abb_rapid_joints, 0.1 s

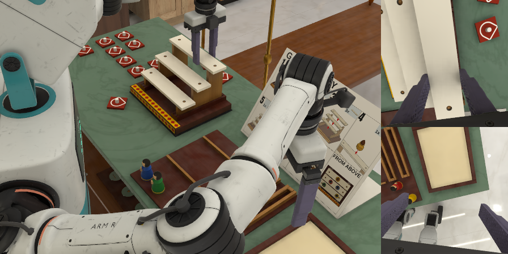R joints 121 30 -103 78 -65 98 -133, 507 -177 331, 0 0 -100, 0 -100 0, 128. L joints 107 52 -119 46 -72 86 -77, 541 542 177, 0 0 -100, 92 38 0, 53. Torso joints 387. Base. Camera 205 -691 981, 17 74 -65, 97 -23 0
T_ROB_R: MoveAbsJ [120.7,30.1,-103.4,78.3,-64.8,97.9,-133.2], vmax, fine, tool0;
T_ROB_R: g_MoveTo 128.0;
T_ROB_L: MoveAbsJ [106.6,52.2,-118.9,46.1,-71.8,85.9,-76.9], vmax, fine, tool0;
T_ROB_L: g_MoveTo 53.3;
Set_torso [387.3];
Set_base [0.0,0.0,0.0];

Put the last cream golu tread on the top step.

T_ROB_R: MoveAbsJ [120.7,30.0,-103.4,78.2,-64.8,98.0,-133.2], vmax, fine, tool0;
T_ROB_L: MoveAbsJ [106.5,52.4,-118.9,46.5,-71.9,85.7,-76.7], vmax, fine, tool0;
T_ROB_L: g_MoveTo 64.3;
